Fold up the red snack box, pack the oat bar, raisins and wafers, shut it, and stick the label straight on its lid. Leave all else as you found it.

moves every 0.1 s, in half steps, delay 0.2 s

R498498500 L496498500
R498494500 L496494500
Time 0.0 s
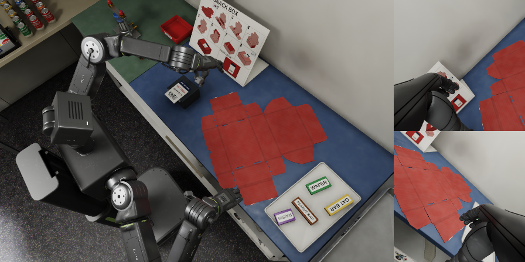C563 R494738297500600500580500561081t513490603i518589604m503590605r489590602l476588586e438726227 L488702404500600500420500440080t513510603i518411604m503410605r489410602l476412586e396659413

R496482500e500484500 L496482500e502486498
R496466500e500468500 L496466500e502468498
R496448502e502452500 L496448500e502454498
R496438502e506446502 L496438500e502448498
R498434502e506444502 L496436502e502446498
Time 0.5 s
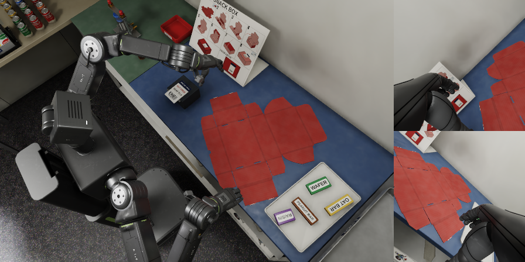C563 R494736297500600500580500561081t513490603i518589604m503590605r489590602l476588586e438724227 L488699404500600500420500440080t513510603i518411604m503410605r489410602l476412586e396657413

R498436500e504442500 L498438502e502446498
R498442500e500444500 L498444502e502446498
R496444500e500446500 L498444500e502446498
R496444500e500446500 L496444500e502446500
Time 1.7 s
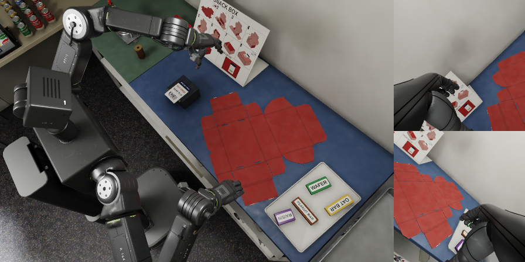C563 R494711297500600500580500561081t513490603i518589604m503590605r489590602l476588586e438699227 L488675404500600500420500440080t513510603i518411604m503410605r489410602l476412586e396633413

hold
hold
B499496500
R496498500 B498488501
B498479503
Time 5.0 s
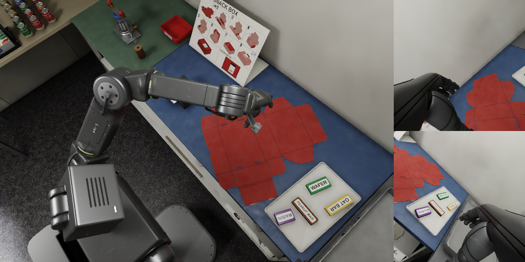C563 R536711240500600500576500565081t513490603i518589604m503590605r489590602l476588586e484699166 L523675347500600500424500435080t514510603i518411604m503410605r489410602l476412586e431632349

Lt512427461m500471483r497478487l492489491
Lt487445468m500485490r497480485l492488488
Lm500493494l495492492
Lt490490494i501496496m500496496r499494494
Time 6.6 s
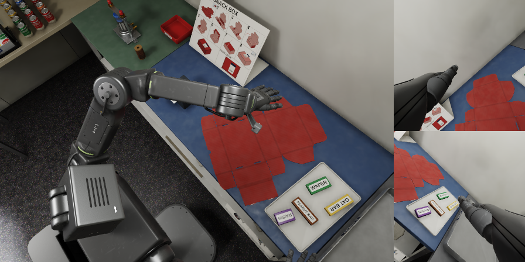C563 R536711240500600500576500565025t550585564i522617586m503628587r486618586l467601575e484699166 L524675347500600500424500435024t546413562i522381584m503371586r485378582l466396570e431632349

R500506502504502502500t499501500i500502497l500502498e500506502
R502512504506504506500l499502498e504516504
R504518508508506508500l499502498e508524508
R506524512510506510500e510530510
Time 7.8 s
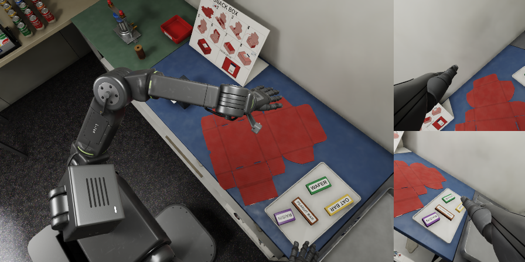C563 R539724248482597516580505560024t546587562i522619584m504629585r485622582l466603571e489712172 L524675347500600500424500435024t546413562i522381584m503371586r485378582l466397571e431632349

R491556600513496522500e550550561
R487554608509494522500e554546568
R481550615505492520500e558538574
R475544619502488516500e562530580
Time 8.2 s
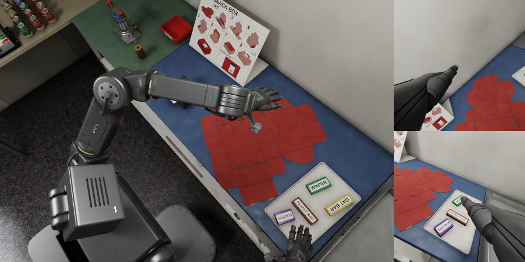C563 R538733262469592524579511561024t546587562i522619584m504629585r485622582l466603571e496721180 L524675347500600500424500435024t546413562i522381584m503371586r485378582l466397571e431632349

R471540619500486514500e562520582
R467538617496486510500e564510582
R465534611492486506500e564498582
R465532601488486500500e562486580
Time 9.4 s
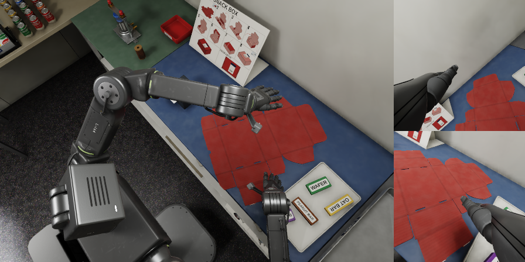C563 R528753308460592500565528570024t546587562i522619584m504629585r485622582l466603571e524718217 L524675347500600500424500435024t546413562i522381584m503371586r485378582l466397571e431632349

R520514505483500481500e521454531
R522510501485500482500e517458525
R520508497486502484500e513464520
R518504495490502486500e510472516
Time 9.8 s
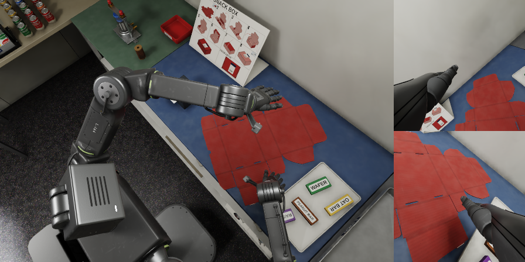C563 R531756310471595488568529568024t546587562i522619584m504629585r485622582l466603571e529710223 L524675347500600500424500435024t546413562i522381584m503371586r485378582l466397571e431632349

R514502496492502490500e508478512
R508500496e504488508
R502500498e502494504
Re502494504
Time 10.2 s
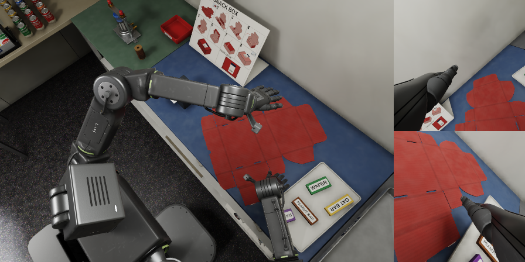C563 R534758309478596483571528565024t546587562i522619584m504629585r485622582l466603571e531704225 L524675347500600500424500435024t546413562i522381584m503371586r485378582l466397571e431632349

hold
hold
hold
hold
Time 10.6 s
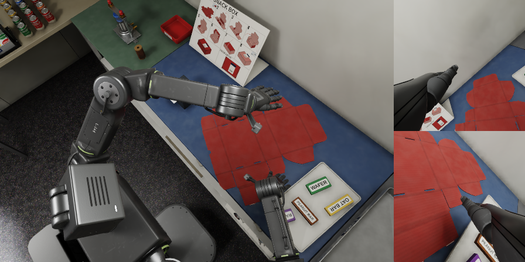C563 R535758309479596482571528565024t546587562i522619584m504629585r485622582l466603571e531703226 L524675347500600500424500435024t546413562i522381584m503371586r485378582l466397571e431632349

hold
hold
R496496500
R494496500
hold
R496498500
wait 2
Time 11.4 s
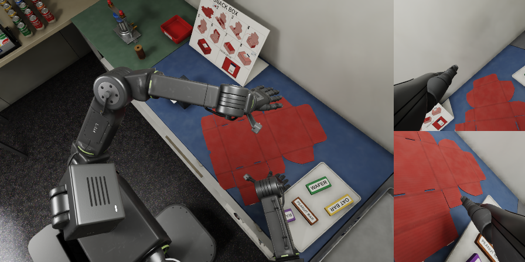C563 R535758309479596482571528565024t546587562i522619584m504629585r485622582l466603571e531703226 L524675347500600500424500435024t546413562i522381584m503371586r485378582l466397571e431632349

L496500498
L500504488492500498500
L511516464474502493500
L522530431446502488500
L533536391414498482500e523546539
L540524355381492479500e527562551
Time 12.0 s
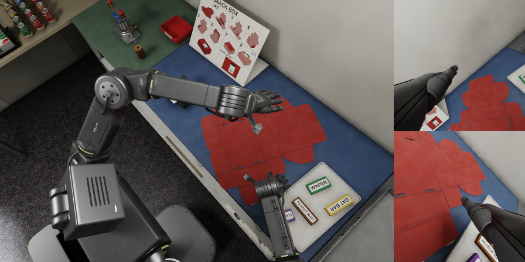C563 R535758309479596482571528565024t546587562i522619584m504629585r485622582l466603571e531703226 L525676343502600492424496435024t546413562i522381584m503371586r485378582l466397571e431633350

L543494333347480480500e530582561
L545446339312468487500e530604571
L545392379282452500500
L549348459255440517500
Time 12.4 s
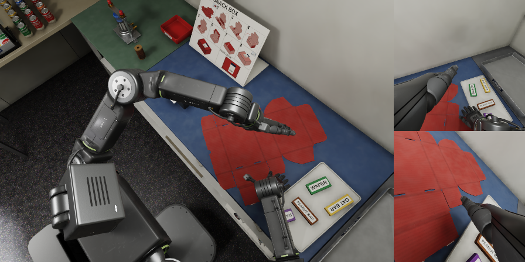C563 R535758309479596482571528565024t546587562i522619584m504629585r485622582l466603571e531703226 L533679317514572432425463445024t546413562i522381584m503371586r485378582l466397571e435642357

L554336568235432538500
L557370688218430558500
L552448792206434574500
L534558857199438583500
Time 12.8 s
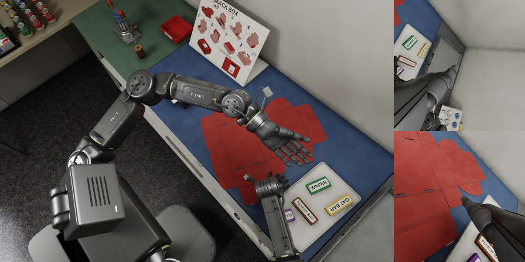C563 R535758309479596482571528565024t546587562i522619584m504629585r485622582l466603571e531703226 L543652310544455422441420513024t546413562i522381584m503371586r485378582l466397571e439662369

L501676872201442585500e443698536
L458776837207446584500e431692520
L412838768222446580500e418678508
L376854697256438577500e414642502
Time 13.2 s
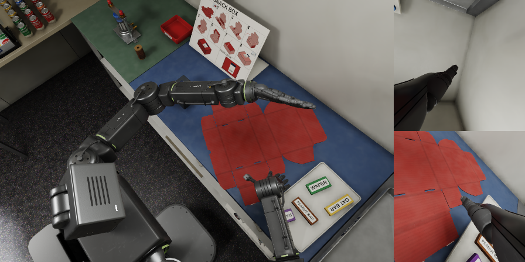C563 R535758309479596482571528565024t546587562i522619584m504629585r485622582l466603571e531703225 L549661370578461549445494583024t546413562i522381584m503371586r485378582l466397571e433692379

L350834638300428578500e418600502
L337792597342424579500e430564504
L334742567376424576500e442538506
L341692543404430569500e452524507
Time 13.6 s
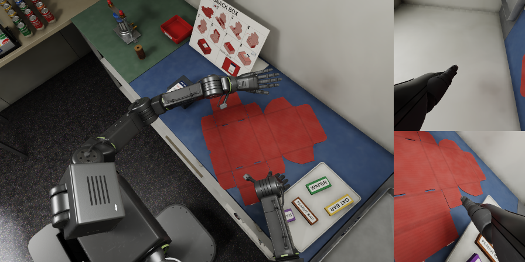C563 R535758309479596482571528565024t546587562i522619584m504629585r485622582l466603571e531703225 L530720404548573548412544521024t546413562i522381584m503371586r485378582l466397571e419717381

L357646528426438560500e462514505
L384604515445450548500e472508503
L416568506463464535500
L450536503479478521500
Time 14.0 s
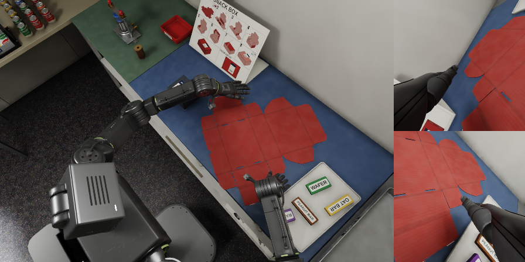C563 R535758309479596482571528565024t546587562i522619584m504629585r485622582l466603571e531703225 L504752410503600509405506470024t546413562i522381584m503371586r485378582l466397571e409723382

L476516499
hold
hold
hold
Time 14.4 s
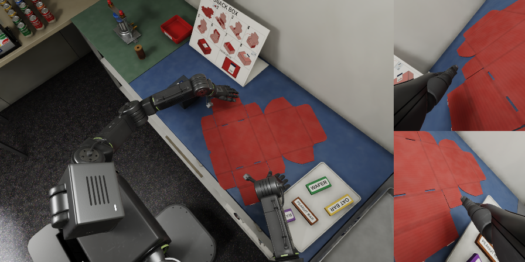C563 R535758309479596482571528565024t546587562i522619584m504629585r485622582l466603571e531703225 L495759410491600496410490459024t546413562i522381584m503371586r485378582l466397571e407724382

hold
hold
hold
L496498498
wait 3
R498506498 L506506506
R498518498 L520518515
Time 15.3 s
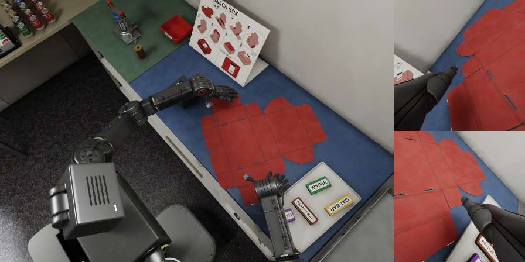C563 R535758309479596482571528565024t546587562i522619584m504629585r485622582l466603571e531703225 L495759410491599496410490458024t546413562i522381584m503371586r485378582l466397571e406724382

R498536498e502500508 L539538527
R500552498 L553556538500498500500
R500560498 L551570533
R500562496 L537574525
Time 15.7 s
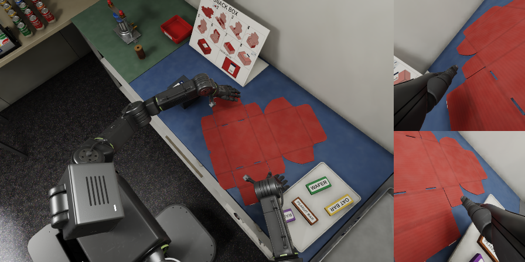C563 R534761309479596481571528565024t546587562i522619584m504629585r485622582l466603571e531703226 L499763413490599495410489458024t546413562i522381584m503371586r485378582l466397571e410724381

R498552496 L520562513
R496538496 L508544506
R496522498500498498500 L500524502
L498510500
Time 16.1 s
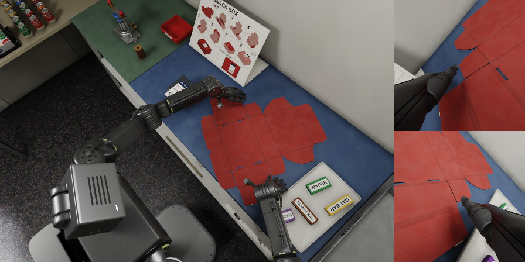C563 R535771308479596481571528565024t546587562i522619584m504629585r485622582l466603571e530706226 L505775417490599495410489458024t546413562i522381584m503371586r485378582l466397571e421723376

hold
L498500498
hold
R498498500
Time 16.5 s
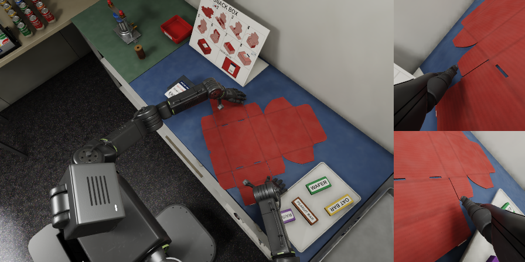C563 R535773308480596481571528565024t546587562i522619584m504629585r485622582l466603571e530707227 L505777418490599496410489458024t546413562i522381584m503371586r485378582l466397571e423724375

L498500498
R498502500 L498502498
R500506500 L498504498
R498510500 L498508498
R498512500 L498512498
R498512500 L498514498
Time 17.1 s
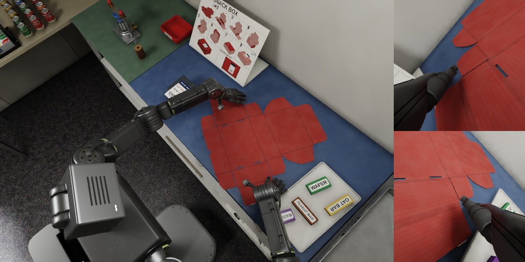C563 R535774308480596481571527565024t546587562i522619584m504629585r485622582l466603571e530707227 L506777418490599496410489458024t546413562i522381584m503371586r485378582l466397571e423724375

R498512498500502500500 L498514498
R498512498 L496512498
R498514498 L496512498
R498514500 L496512498500502500500
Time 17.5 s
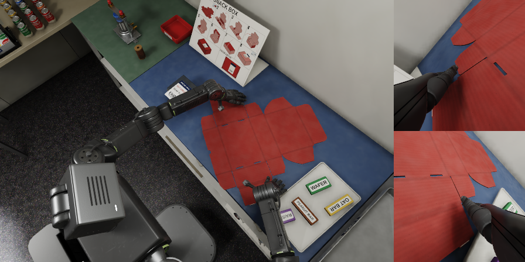C563 R535776308480596481571527565024t546587562i522619584m504629585r485622582l466603571e530708227 L506780418490599496410489458024t546413562i522381584m503371586r485378582l466397571e424724374

R498514500 L498514498
R498498500 L498498498500500500500m501501501
Rm500498502
Li500500499
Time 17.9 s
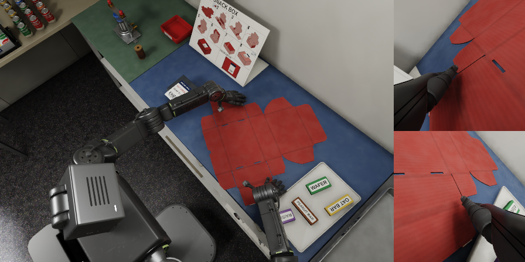C563 R535778308480596482571527565025t546587562i522619584m504630584r485622582l466603571e530710228 L506782418491599496410490458024t546413562i522381584m503370584r485378582l466397571e424724374

Rm499498502 Lm501501502
Rm499498502 Li500500499m501502502
L496498498i500500499
Rm500498502 L496498498i501497496
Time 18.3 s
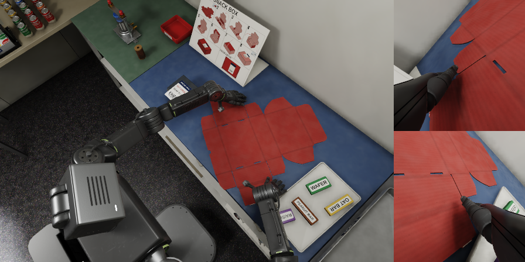C563 R535777309480596482571527565024t546587562i522619584m504629585r485622582l466603571e530709228 L506781418491600496410490458023t546413562i522383585m503371585r485378582l466397571e424725374

R496500498m500498503 L492500498m501502502
R492500496 L486500496498502502500i501496495m501501502
R484500492500498502500 L476500493i500497496
R476502489500496502500 L464502491498504502500m500502503
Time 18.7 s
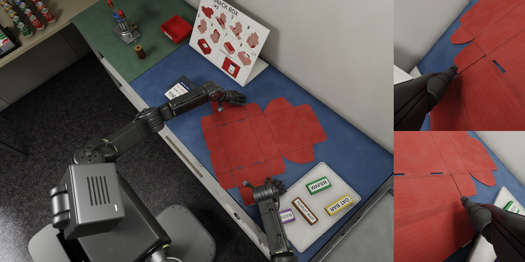C563 R535777308480596481571527565024t546587562i522619584m503629585r485622582l466603571e530709227 L506781418491599496410490458023t546413562i522382585m504371585r485378582l466397571e424725374

R474502487500494502500m500498502 L452502489500504500500
R474502487500492502500m501498502 L438502488500506500500
R476502485500488502500 L424500484498508502500m499504504
R478500483498484502500i500501498m501497504 L413498479498510504500i500498497
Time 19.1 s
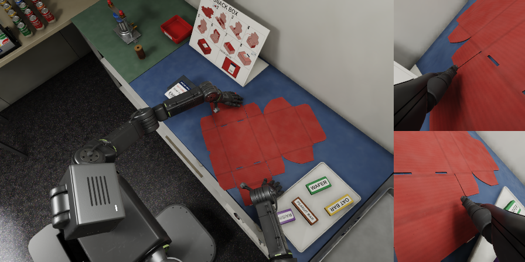C563 R532778307480596481570527566025t546587562i522619583m503630584r485622582l466603571e529710226 L500781416491599496409490460024t546413562i522382584m504370584r485378582l466397571e418727376

R481500481498482500500i501501498m502496504 L401496475496514506500i500498496m499504504
R481500479498480500500i501502497 L391496471496516508500m500504505
R483502477500478502500 L385494469496516510500
R483502475500476502500i500502496m501497504 L385494465496516510500i501499498
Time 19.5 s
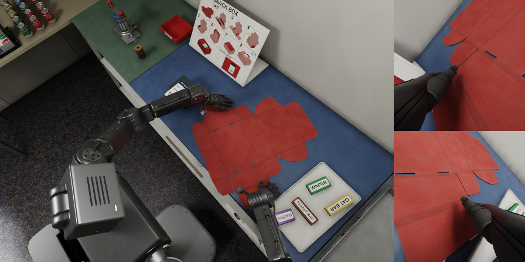C563 R529778304482596480564527572024t546587562i522619584m503629585r485622582l466603571e529709223 L486781413489599496407488465024t546413562i522381584m503371585r485378582l466397571e402731379

R485502476500476502500i500500499m501496505 L387492461496516512500i500500499
R485500476498478502500 L389492457496516514500i501498498m500503503
R487500474498478502500i500502498 L391490455494516516500
R487500474498478500500i500502497m502496505 L395488453493516518500i500498497m500503503
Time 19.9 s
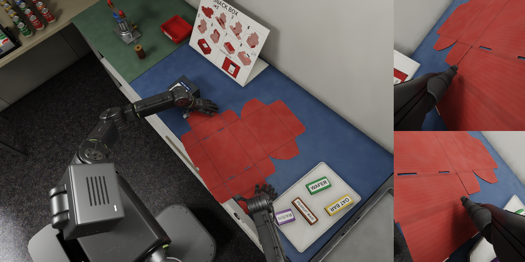C563 R526778301485596478554527580024t546587562i522618584m503630585r485622582l466603571e528708219 L468780407484599496405484474024t546413562i522382584m504371585r485378582l466397571e384731380

R489502478498480500500i500502497 L411490457494514516500i500498496m500504504e434462506
R491502482498484502500i500502498m502496504 L431492466496510514500i500498497
R494502486498490502500i500501499m502496504 L453496475498508510500i500499498m501503504
R496502490498494502500 L470496483
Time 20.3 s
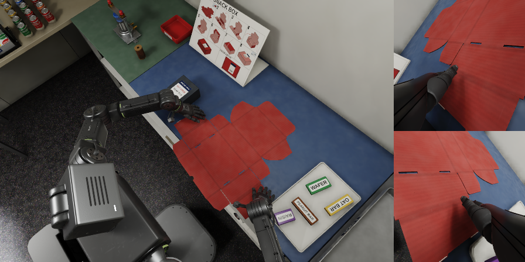C563 R525778297488596476544527586025t546587562i522620582m504630585r485622582l466603571e528707215 L452778400476597496405476483024t546413562i522380583m503371586r485378582l466397571e369726381

Rm501495505
Rm501494506 Lm502503503
R496500498 L496500498498500502500
Rm501494507
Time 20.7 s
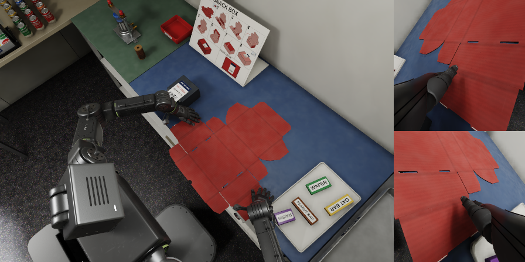C563 R524778296488596476541527587026t546587562i522621581m504630584r485622582l466603571e527706214 L447777398473596496405473485024t546413562i522381584m503371585r485378582l466397571e364722381

Lm501504504
Lm501504505
R502498500500498500500m501494507 L496494498500502500500m501504505
R508494502502496498500 L494484496500504498500
R520484507508490496500m501495505 L488472488500512492500m501504504
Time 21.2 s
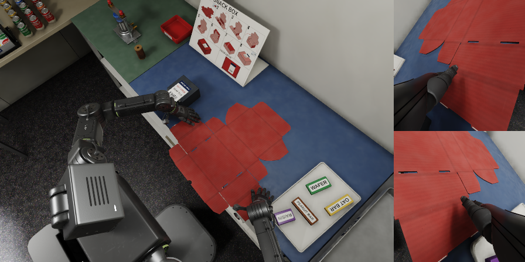C563 R524778296488596476541527587025t546587562i522621581m504629585r485622582l466603571e527706214 L447777398473596495405473485024t546413562i522381584m504371585r485378582l466397571e364722381

R534474513514484494500m501493506 L481462471502520484500
R548472517518478495500m500499501 L469466451503530480500m500498497
R555480520520474495500m499504496 L462484427505536478500m499496496
R559494522522470497500m499506494 L457502411503542478500
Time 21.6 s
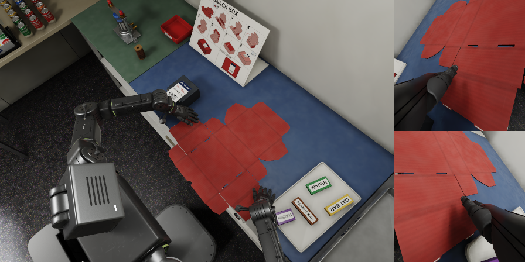C563 R527776297491597479537523590022t546587562i522621581m505623591r485622582l466603571e527705213 L445774396477597497403477491022t546413562i522381584m505375590r485378582l466397571e360719382

R561504522522468497500e504494508 L459512401503544478500
R561510524522468497500 L459516399503544478500
R561512524522468495500 L463518397503544478500
R561514526522468495500 L465518397503544478500m500500499
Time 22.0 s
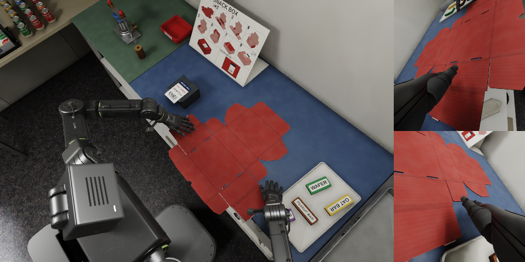C563 R536774301495599489522512597025t546587562i522621581m504628586r485622582l466603571e527704212 L439773384489599504401489512024t546413562i522381584m504371586r485378582l466397571e349710380

R561516526522468495500 L467518395503544478500
R559522530522468497500 L471524397503544476500m500500499
R553530530522468497500 L477538401503542474500
R541534527520470499500 L484554418503534476500
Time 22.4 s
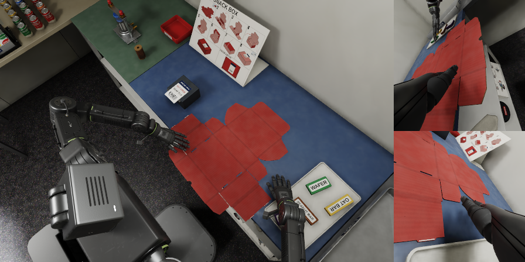C563 R547776306498600501504500600025t546587562i522621581m504629586r485622582l466603571e528706216 L434776367503600507407500536024t546413562i522381584m504371586r485378582l466397571e344703378

R527532519516478498500 L496570444501522482500m500500501
R516522512512486500500 L503578470500512488500
L504578488
R493506518 L504564496m500501500
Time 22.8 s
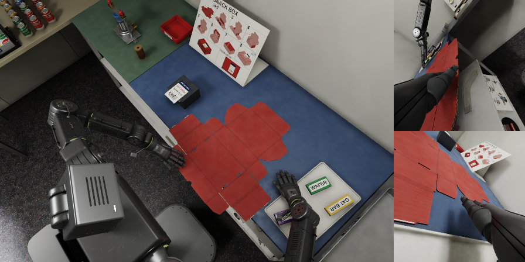C563 R555782311497599511487488598025t546587562i522621581m504629586r485622582l466603571e528714223 L432784354518598507417511555024t546413562i522381584m504371585r485378582l466397571e343706376

R477506547504498498500 L502540500i501500499m501500500
R460510577506496500500e502514556 L502518500500500500500i500500499m500501501
R449510597508496500500
R445512604508496500500 Li500499499
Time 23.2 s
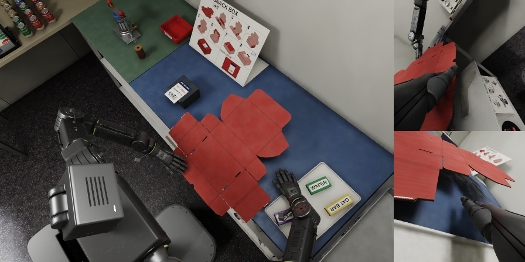C563 R554784314497599514484485598025t546587562i522621581m504629586r485622582l466603571e527716226 L433795352521598506419514557024t546413562i522381584m504371585r486378581l466397571e344715374

R443512604508498500500 Li500497496
R447510597508498500500 L498490500r499501501
R454508583508498502500 L496470498
R466506561 L506450498498500500500
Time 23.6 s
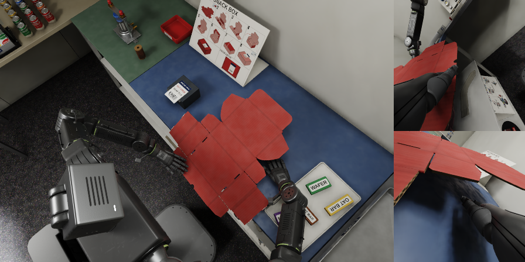C563 R546786331496598518482481597025t546587562i522621581m504629586r485622582l466603571e526720238 L433795352521598506419514557023t546413562i522382585m504371586r486378581l466397571e345716374

R481504533504498500500 L526432501490502500500r499501501
L558436508480504497500
R496498502 L594456515468506497500
L621478519458508495500
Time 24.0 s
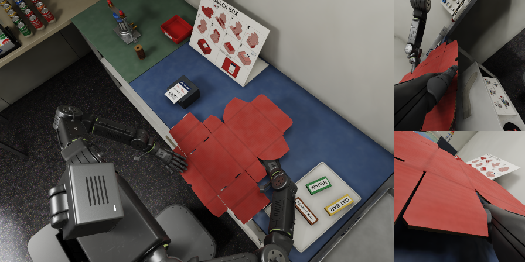C563 R540787342495598521481478596025t546587562i522621581m504629586r485622582l466603571e524723247 L434789352521598504419515556023t546413562i522382585m504371586r485378582l466397571e344712375

L637490520454510493500
L634502518456510491500
L612518513462508493500
L580536506474506495500
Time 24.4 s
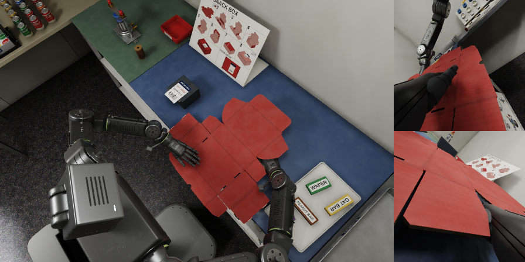C563 R540787343495597522480478595025t546587562i522621581m504629586r485622582l466603571e524723247 L452784355522596483421528555023t546413562i522382585m504371586r485379582l466397571e355725376

L544550501
L518554499494500498500l500501501
L504548498r499501501
L500540498i501498497r499502503
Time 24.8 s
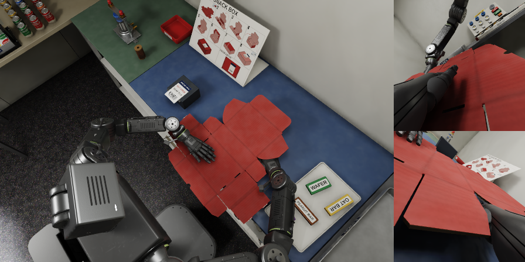C563 R540787343495597522481478595025t546587562i522621581m504629586r485622582l466603571e524723247 L467788357525591465425540553023t546413562i522382585m504371585r486377581l467396570e371738373

Lr498503503
Li501500499r498504505
Li500503502m500503504
Li500503502l499504505
